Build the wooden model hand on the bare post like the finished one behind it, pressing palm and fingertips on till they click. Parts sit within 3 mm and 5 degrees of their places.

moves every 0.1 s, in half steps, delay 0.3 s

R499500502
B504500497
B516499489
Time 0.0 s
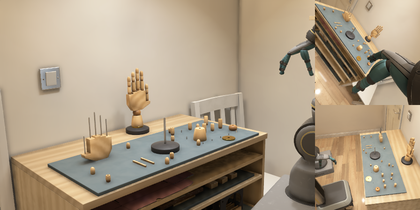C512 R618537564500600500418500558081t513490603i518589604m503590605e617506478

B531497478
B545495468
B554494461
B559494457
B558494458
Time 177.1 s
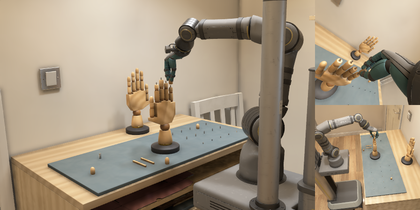C512 R508543584493599509458489590005t513529604i520545605m506548605e592507517

hold
R499506502t501515495i498493497m499491495
R499510502t502518494i498492497m499490495
R499514502t502518493i498491496m499490494
R499518502
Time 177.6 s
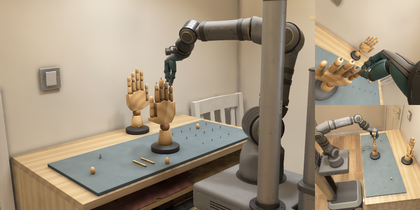C512 R508544584493599510458488590005t513529604i520545605m506548605e592507517

R499520502m499489494
R499520502
hold
hold
R501508504
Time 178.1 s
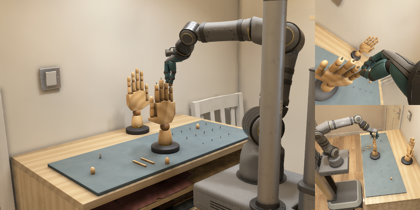C512 R508545584492599510458488590004t513530604i520545605m506549605e592507517

R501504503
R499502502
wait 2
R501500503t501514495i498492497m499490495
R501496503t501512497i498493498m499491496
Rt501510497i499494498m500492496
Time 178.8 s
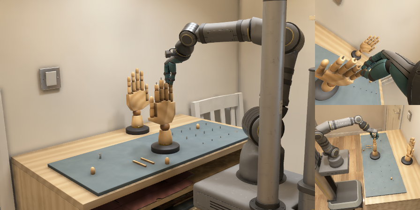C512 R508546584493599510458488590004t513530604i520545605m505549605e592507517

Rt501509498i499495498m500493497
Rt501509497m500492496
R499498502t501508497
Rt501508498i499496499m500493497
Rt500506498i499497499m500495497
R501500503t500502500i500499500m500498500
Rt500500499i500501500m500501500
Rt500499500i500502500m500502500
R499496502t500499500i500502500m500503500
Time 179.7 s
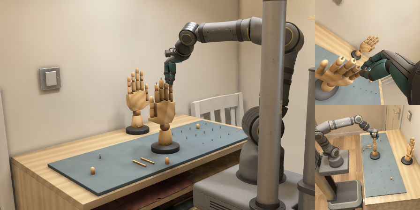C512 R508545584493599509458488590006t513528605i521544606m505548605e592507517

R499474502500504500500t500498500i500503500m500503500
R499448497498510499500t500495500i500507500m500506500
R498426480498518499500t500491500i500513500m500509500
R495424458496524499500t500493500m500507500
R491450425496530499500i499507500
R488490405494534498500
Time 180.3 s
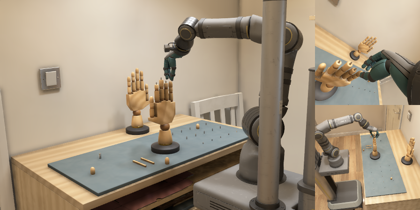C512 R508539584493599509462489592015t513525605i521550606m505554605e591506516

R488538405494536498500
R491574421494536498500e493498496
R493600439496534499500e488498498
R494608447496534499500e481496500
R493612451494532498500
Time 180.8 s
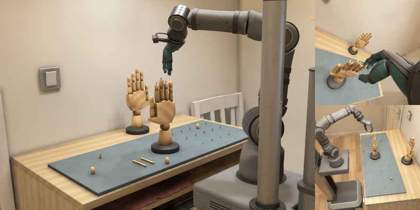C512 R506535566496600507485492599028t513519604i520559606m505559605e588505514

R494612454494532500500
R494612454494532500500
R494612454494534500500
R494612454494534498500
R494612454496532499500
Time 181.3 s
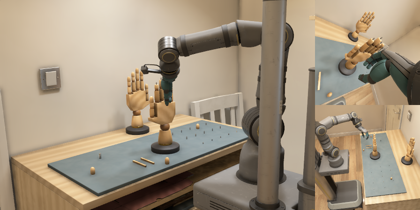C512 R505560553498600505512495599028t513519604i520559606m505559605e583505513

R496610461496530501500
R498604470496528501500
R499588483496524501500
R498566493496518501500
R500538500
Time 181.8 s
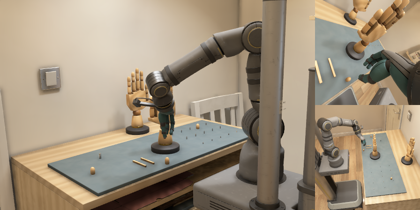C512 R504586543500600502536498593028t513519604i520559606m505559605e568504511

hold
R501502503500500500500
hold
hold
hold
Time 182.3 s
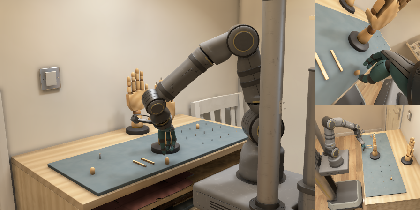C512 R504598541500600500546500589028t513519604i520559606m505559605e558506511

R499514502
R499530504t500503500i500496500m500497500
R499540504t500506500i500494500m500495500
R501538503m500495500
R502524501t500505500i500494500m500495500
Rt500504500i500494500m500495500
Rt500504500i500494500m500495500
